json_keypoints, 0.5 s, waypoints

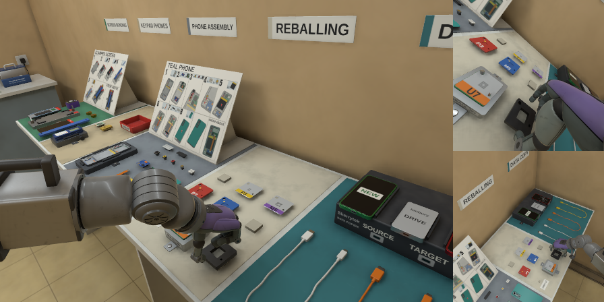R 674 -147 31, 0 0 -100, 99 17 0, 39, tips 15 8 117, 15 88 118, 6 36 86, -9 31 78, -18 32 70. Base. Camera 482 -550 491, 45 76 -47, 84 -54 -8
{"arm": {"points": [674.3, -147.3, 150.9, 645.2, -152.6, 30.9, 703.2, -142.4, 30.9], "thumb": [15.3, 8.1, 116.8], "index": [15.1, 87.6, 117.6], "middle": [5.9, 36.2, 86.3], "ring": [-8.6, 31.1, 78.3], "little": [-18.2, 32.3, 69.9]}, "base": [0.0, 0.0, 0.000]}

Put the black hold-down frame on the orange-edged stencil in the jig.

{"arm": {"points": [674.7, -148.1, 130.9, 646.0, -153.1, 10.8, 704.0, -143.3, 11.0], "thumb": [15.3, 8.0, 116.8], "index": [15.2, 88.1, 118.1], "middle": [5.9, 36.3, 86.4], "ring": [-8.6, 31.0, 78.0], "little": [-17.9, 32.5, 70.4]}, "base": [0.2, 0.2, 0.000]}
